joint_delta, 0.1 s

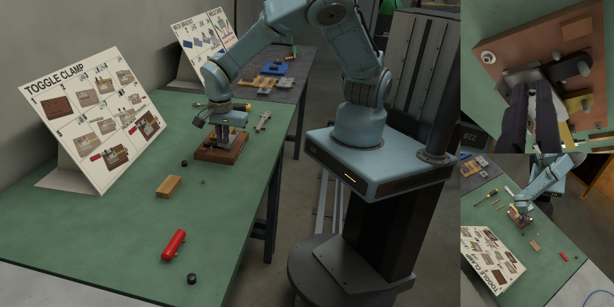R joints -31 47 -58 118 39 58 61, 493 -77 906, -2 1 -100, 68 -73 -2, 9. Torso joints 522. Base. Camera 823 767 1363, -34 -80 -49, -92 39 1

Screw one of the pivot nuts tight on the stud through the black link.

R462554424504536571708491 B500500500
